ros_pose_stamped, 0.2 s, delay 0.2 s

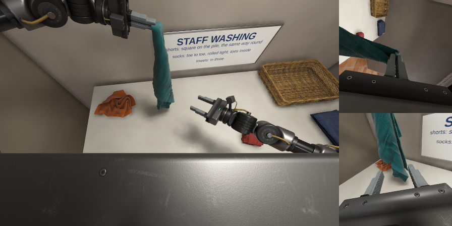R 430 -128 299, 57 80 -20, 81 -58 -1, 61. L 547 56 581, -6 -97 -22, -1 -22 98, 4. Base. Head 0 63. Camera 113 0 818, 45 0 -89, 0 -100 0
right_pose: {position: {x: 0.4299, y: -0.1276, z: 0.2992}, orientation: {x: -0.691, y: -0.353, z: -0.560, w: 0.290}}
right_gripper: {position: 0.0611}
left_pose: {position: {x: 0.5472, y: 0.0555, z: 0.5810}, orientation: {x: 0.781, y: -0.024, z: -0.021, w: 0.624}}
left_gripper: {position: 0.0040}
base: {forward: 0.0000, left: 0.0000, turn_left: 0.000}
head: {pan: 0.000, tilt: 1.099}

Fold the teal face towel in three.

right_pose: {position: {x: 0.4578, y: -0.1286, z: 0.3009}, orientation: {x: -0.660, y: -0.403, z: -0.538, w: 0.335}}
left_pose: {position: {x: 0.5377, y: 0.0577, z: 0.5816}, orientation: {x: 0.778, y: -0.066, z: -0.051, w: 0.622}}
left_gripper: {position: 0.0000}
base: {forward: -0.0001, left: 0.0000, turn_left: 0.000}
head: {pan: -0.002, tilt: 1.098}
